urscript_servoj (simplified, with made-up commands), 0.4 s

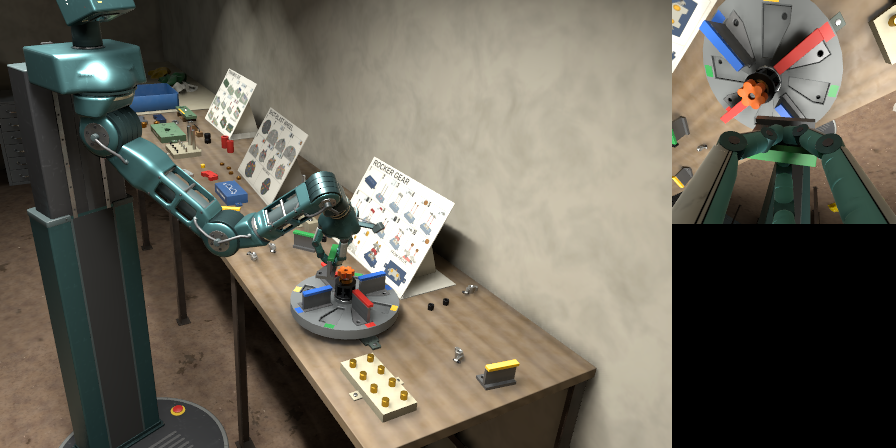R joints -27 45 83 47 -106 143, 481 315 191, -18 10 -98, 0 -100 -10, 3, tips 0 -8 152, 3 2 151, -15 9 152. Torso joints 656. Base. Camera 1292 -651 878, -58 69 -42, 76 65 3
servoj([-0.4648, 0.7904, 1.4514, 0.8136, -1.8441, 2.4936])
rq_move(251)
set_thumb([0.000, -0.008, 0.152])
set_index([0.003, 0.002, 0.151])
set_middle([-0.015, 0.009, 0.152])
set_torso([0.656])
set_base([0.000, 0.000, 0.0000])

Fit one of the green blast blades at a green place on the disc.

servoj([-0.4096, 0.7013, 1.3489, 0.7668, -1.6385, 2.3864])
rq_move(217)
set_thumb([0.000, 0.015, 0.136])
set_index([-0.023, -0.013, 0.128])
set_middle([0.015, -0.008, 0.130])
set_base([0.000, 0.000, -0.0001])
